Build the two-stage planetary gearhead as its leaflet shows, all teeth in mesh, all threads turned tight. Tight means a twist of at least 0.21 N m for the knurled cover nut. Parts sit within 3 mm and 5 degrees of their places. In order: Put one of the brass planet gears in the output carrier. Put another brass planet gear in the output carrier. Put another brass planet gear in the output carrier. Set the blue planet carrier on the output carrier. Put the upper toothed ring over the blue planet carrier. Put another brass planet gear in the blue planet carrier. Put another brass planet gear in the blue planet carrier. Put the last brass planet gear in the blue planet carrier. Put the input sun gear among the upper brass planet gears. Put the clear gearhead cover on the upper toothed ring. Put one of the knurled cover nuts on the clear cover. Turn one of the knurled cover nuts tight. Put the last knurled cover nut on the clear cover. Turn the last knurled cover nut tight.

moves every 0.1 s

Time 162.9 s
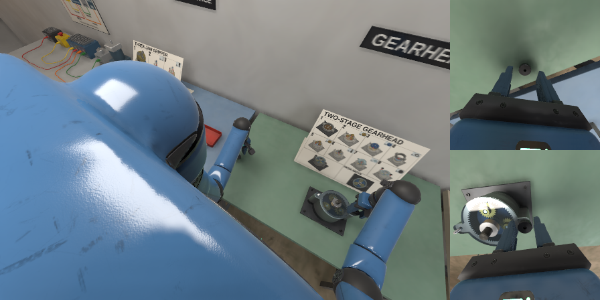C557 R630685292500600500589500455037e576633233 L516703373500600500407500462050e484647301 E552557

hold
hold
hold
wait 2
R500500500500477500500
R500500500500454500500
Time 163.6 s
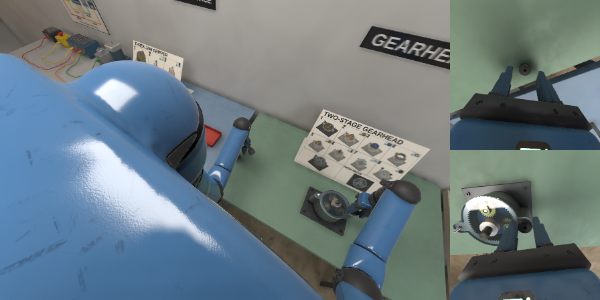C557 R630684292500600500593500464034e576633233 L516703374500600500407500462050e484647301 E552557

R500499500500446500500
R499499500500446500500
R499500500500446500500
R500500499500446500500
R500500499500446500500
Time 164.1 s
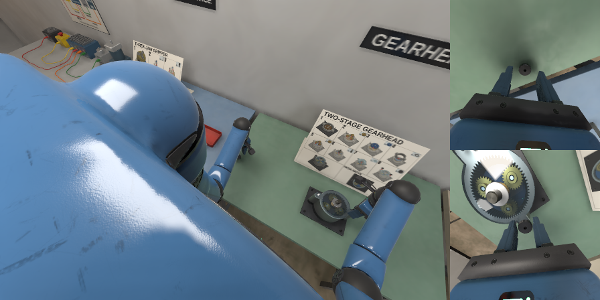C557 R630684292500600500579500562034e576633233 L516703374500600500407500462050e484647301 E552557

R500500500500446500500
R500499500500446500500
R500499500500446500500
R500500500500446501500
R500500500500446501500
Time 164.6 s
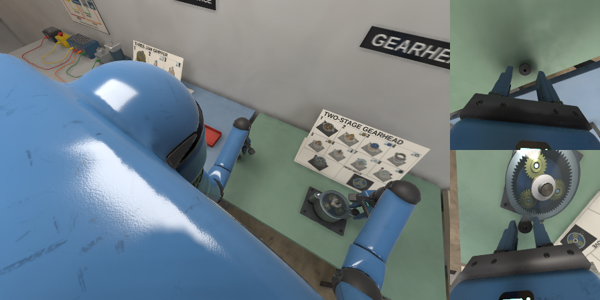C557 R630684292500600500488500599034e576633233 L516703374500600500407500462050e484647301 E552557

R500499500500445500500
R500500499500445500500
R500500499500446500500
R500500500500446500500
R500500500500446500500
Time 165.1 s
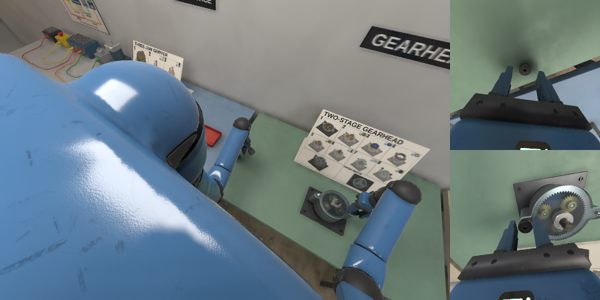C557 R630684292500600500408500540034e576633233 L516703374500600500407500462050e484647301 E552557

R499500500500446500500
R499499500501446500500
R500499500501446500500
R500500500500446500500
R500500500500446499500
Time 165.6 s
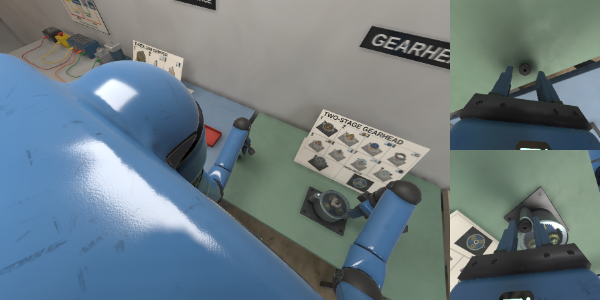C557 R630684292499600500413500450034e576633233 L516703374500600500407500462050e484647301 E552557

R500500500500446500500
R500500499500446500500
R500499500500446500500
R500500500500448500484
R500499500500462500500
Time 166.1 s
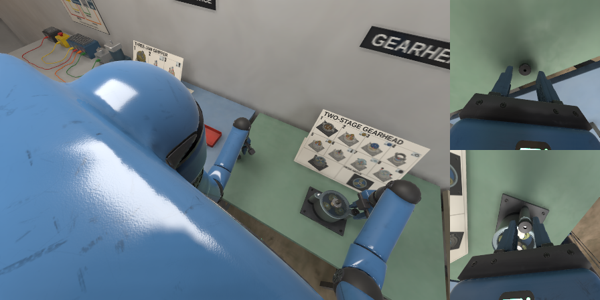C557 R630684292500600500507500400034e576633234 L516703374500600500407500462050e484647301 E552557

R500500499500478500500
R500500500501490500500
hold
hold
R499499500500500500500
hold
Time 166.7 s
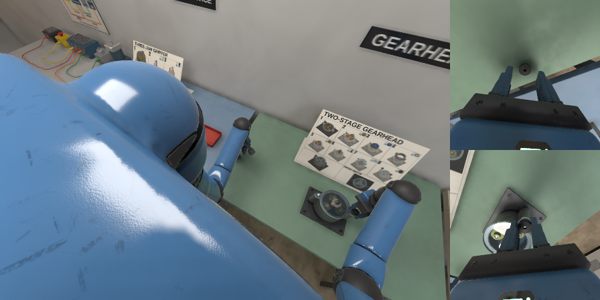C557 R630684292500600500528500404027e576633234 L516703374500600500407500462050e484647301 E552557

hold
R500500500500523500500
R500500500500546500500
R500500500500553500500
R500500500500554500500
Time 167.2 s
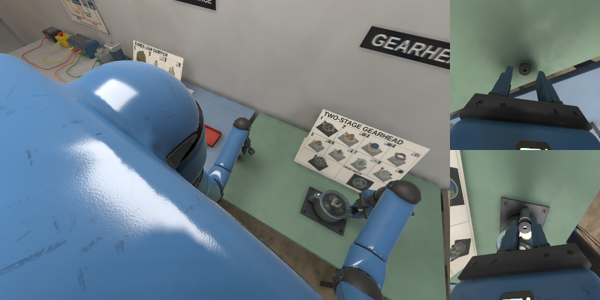C557 R630684292500600500484500401027e576633234 L516703374500600500407500462050e484647301 E552557

R500500500500554500500
R500500500500554500500
R500500500500554500500
R500500500500554500500
R500500500500554500500
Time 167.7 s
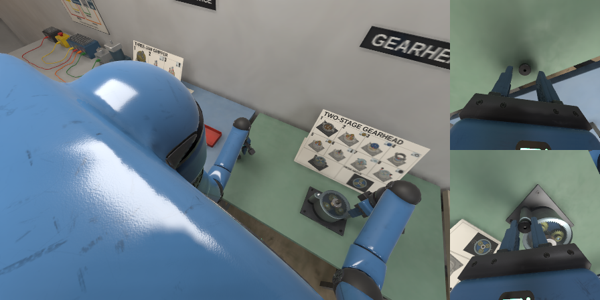C557 R630684292500600500404500473027e576633233 L516703374500600500407500462050e484647301 E552557

R500500500500555500500
R500500500500555500500
R500500500500554500500
R500500500500554500500
R500500500500554500500
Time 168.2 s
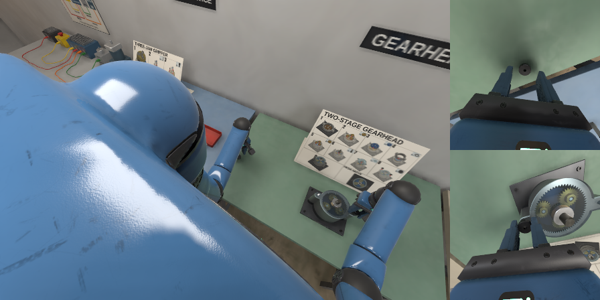C557 R630685292500600500428500569027e576633233 L516703374500600500407500462050e484647301 E552557

R500500500500554500500
R500500500500554501500
R500500500500554501500
R500500500500554500500
R500500500500554500500
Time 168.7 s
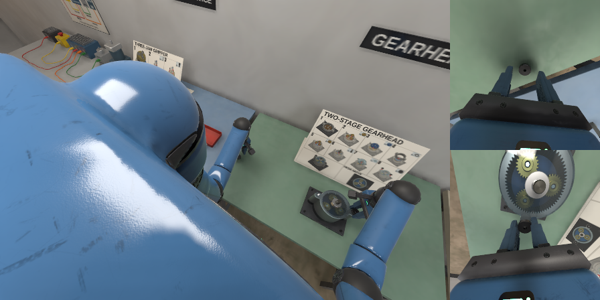C557 R630685292500600500522500598027e576633233 L516703374500600500407500462050e484647301 E552557

R500500500500554500500
R500500500500555500500
R500500500500555500500
R500500500500554500500
R500500500500554500500
